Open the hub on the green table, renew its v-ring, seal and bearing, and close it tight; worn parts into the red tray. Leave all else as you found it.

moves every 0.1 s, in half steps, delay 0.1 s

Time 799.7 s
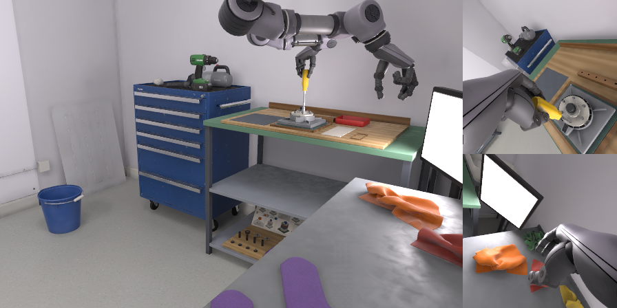C517 R614530502500600500600500498041t515519624i523575626m505575625r489540566l473538559e509480490 L591533697496600497561500421020t515472624i522436625m505438625r488457556l472460550e532488649

L502500501500500500500
L502498501
hold
hold
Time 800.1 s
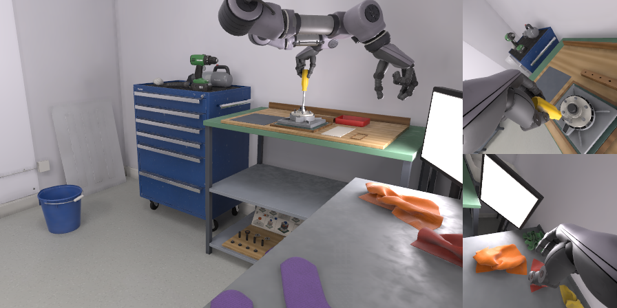C517 R614530502500600500600500498041t515519624i523575626m505575625r489540566l473538559e509480490 L591533696495600497563500422020t515472624i522436625m505438625r488457556l472460550e533488650

hold
L500502500
L498504499
L498506499498500499500
L498508499498508499500
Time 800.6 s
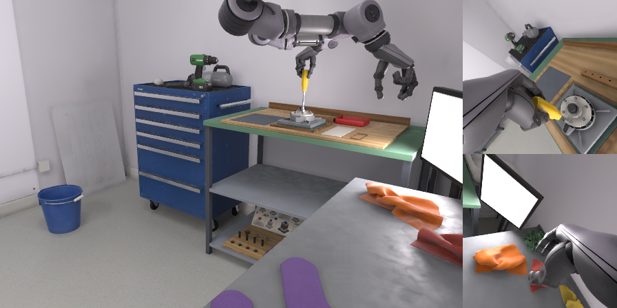C517 R614530502500600500600500498041t515519624i523575626m505575625r489540566l473538559e509480490 L591533696495600496563500422020t515472624i522436625m505438625r488457556l472460550e533488650

L501506498500548500500
L500506496500594500500
L498506495500618500500
L497506497500624500500
